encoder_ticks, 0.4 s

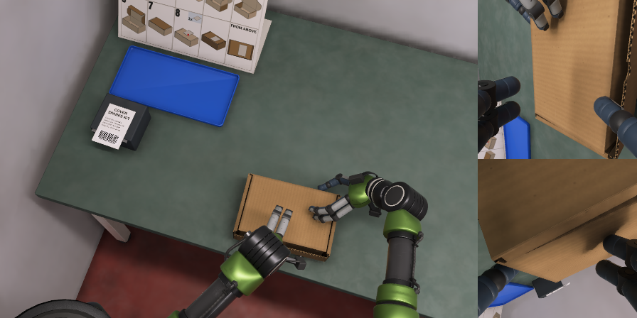R joints 2 8 73 39 -56 -164, 535 -77 941, -16 76 -63, -91 12 39, 66, tips 0 -40 146, 12 46 147, -12 40 147. L joints -37 -12 114 -1 -99 25, 425 18 1017, 68 -15 -72, -71 14 -69, 62, tips 0 40 145, 12 -39 146, -12 -39 147. Torso joints 823. Base. Camera 127 52 2218, 35 7 -94, 19 -98 0
2074,2145,2873,2490,1406,188,66,0,-40,146,12,46,147,-12,40,147,1632,1911,3349,2034,926,2327,62,0,40,145,12,-39,146,-12,-39,147,823,0,0,2048

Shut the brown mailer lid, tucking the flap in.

2048,2100,2979,2428,1435,179,92,0,-55,146,12,55,147,-12,53,147,1925,1869,3376,2053,961,2069,77,0,49,145,12,-48,146,-12,-49,147,823,0,0,2048
